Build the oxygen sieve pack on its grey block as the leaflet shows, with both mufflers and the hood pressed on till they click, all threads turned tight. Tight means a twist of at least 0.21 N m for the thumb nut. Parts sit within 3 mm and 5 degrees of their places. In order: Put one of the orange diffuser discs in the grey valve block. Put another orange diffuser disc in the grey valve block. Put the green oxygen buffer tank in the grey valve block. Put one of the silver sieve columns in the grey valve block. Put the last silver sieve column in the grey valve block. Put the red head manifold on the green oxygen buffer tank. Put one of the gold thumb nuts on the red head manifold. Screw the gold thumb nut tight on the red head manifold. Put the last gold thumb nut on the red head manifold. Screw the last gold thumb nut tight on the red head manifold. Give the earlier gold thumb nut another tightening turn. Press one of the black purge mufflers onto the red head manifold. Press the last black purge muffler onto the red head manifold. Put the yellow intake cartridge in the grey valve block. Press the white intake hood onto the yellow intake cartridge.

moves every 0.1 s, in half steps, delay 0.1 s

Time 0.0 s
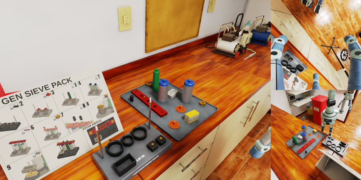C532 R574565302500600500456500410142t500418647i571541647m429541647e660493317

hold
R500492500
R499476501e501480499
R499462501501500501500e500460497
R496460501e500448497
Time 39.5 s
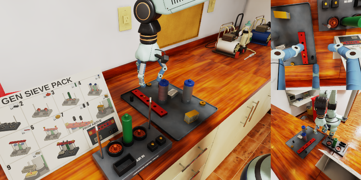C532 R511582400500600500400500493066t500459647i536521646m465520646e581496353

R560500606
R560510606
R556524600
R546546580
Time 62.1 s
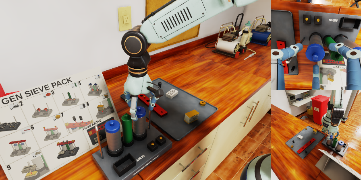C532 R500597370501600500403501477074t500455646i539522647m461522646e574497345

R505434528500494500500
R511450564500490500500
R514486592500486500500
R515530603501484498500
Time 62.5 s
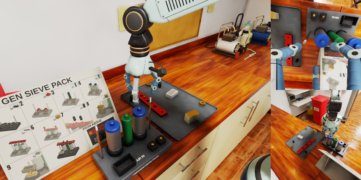C532 R502585379500600500404500471077t500454646i541523647m460523646e578495346

R516556606501482498500
R515560603500482500500
R517562604500482500500
R518564607502484501500
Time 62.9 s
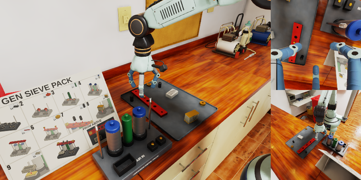C532 R505596402501600499409500459077t500454646i541523647m460523646e574501356

R516566601502484501500
R515568599503482499500
R512570586503484499500
R511572568502488501500
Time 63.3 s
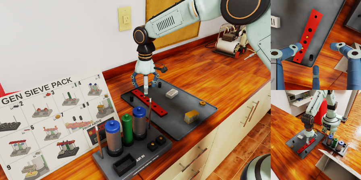C532 R508610424501600500415501447077t500454646i541523647m460523646e569512370

R507566543502492501500
R504554521
R500534509
R499516502
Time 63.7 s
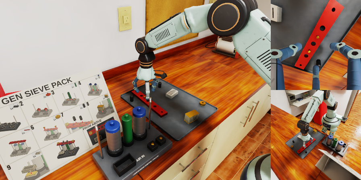C532 R509623432501600500418501443077t500454646i541523647m460523646e565521378

hold
hold
R500502500
R501512498
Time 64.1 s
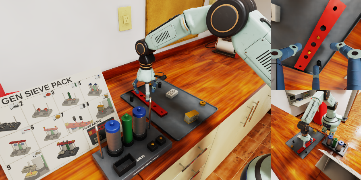C532 R509624432501600500418501443077t500454646i541523647m460523646e565522378

R504526495
R504540495
R502548496500498500500
R500542500
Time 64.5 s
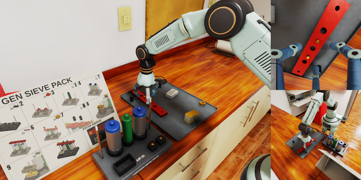C532 R510631432501600500418501443077t500454646i541523647m460523646e564523379

R500530500
R500516500
hold
hold
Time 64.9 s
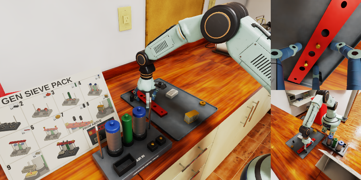C532 R510637432501600500418501443077t500454646i541523647m460523646e563526381

hold
Rt500512501i492495501m508496501
Rt500507503
Rt500516499i491495501m508495501
Rt500522493i493497499m508495500
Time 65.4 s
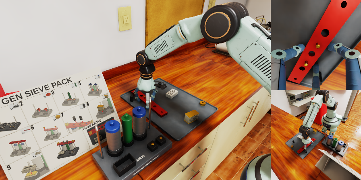C532 R510636432501600500418501443063t500461648i535520647m466520647e563526381

Rt500523492i491495500m509495500
Ri491494499m508493499
Rt500515495i492491499m507491499
Rm507490499
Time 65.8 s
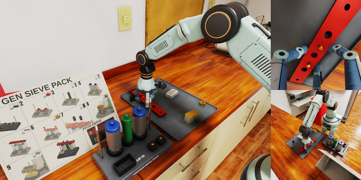C532 R510636432500600500418501443055t500469646i532522648m469522649e563526381

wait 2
R500486500i493490499
R500464500
R500438500
R501416498
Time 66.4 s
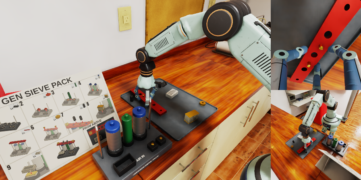C532 R510631432501600500418501443055t500469646i531522649m469522649e564525380

R501398498
R500384500500502500500
R500378496500510500500
R496380489500522500500
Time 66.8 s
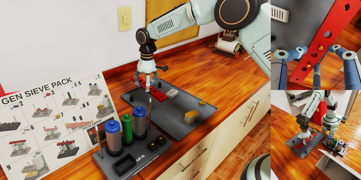C532 R510609431500600501417501444055t500469646i531522649m469522649e568516375

R490396478499534502500
R487416466499542502500
R480436452497546501500
R475450438497548501500
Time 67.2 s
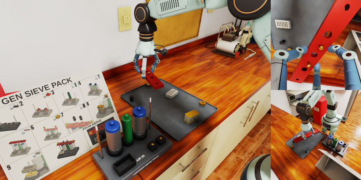C532 R508588426499600501405499468055t500469646i531522649m469522649e572509369

R470466430499548502500
R468478424501546503500
R467484422499546502500
R467486422499546502500
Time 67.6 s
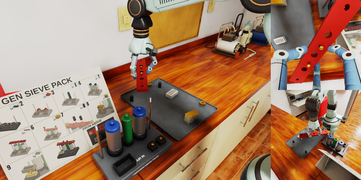C532 R501581410498600501400498503055t500469646i531522649m469522649e573504361

R467486422499548502500
R469484423499548502500
R469484423501546503500
R467486422501546503500
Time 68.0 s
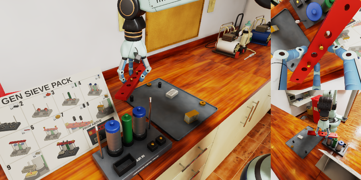C532 R494578393497600502408497539055t500469646i531522649m469522649e573500353

R467488422499546502500
R469492423499546502500
R470506425501542503500
R473522433501534503500
